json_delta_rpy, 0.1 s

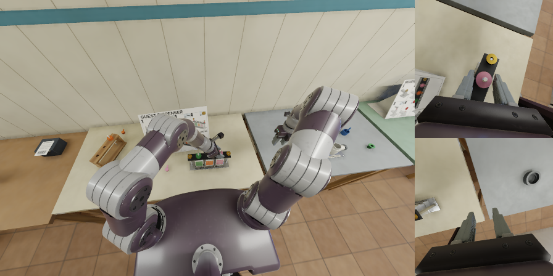R 368 -456 1068, 0 1 -100, -10 -99 -1, 38. L 389 -137 988, 10 -54 -84, -98 -18 0, 42. Base. Camera 14 -12 1710, 56 -8 -82, -14 -99 0

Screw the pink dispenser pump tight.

{"left": {"position": {"x": -0.5, "y": 0.2, "z": -0.3}, "rotation": {"roll": 0.5, "pitch": 0.2, "yaw": -0.5}}}
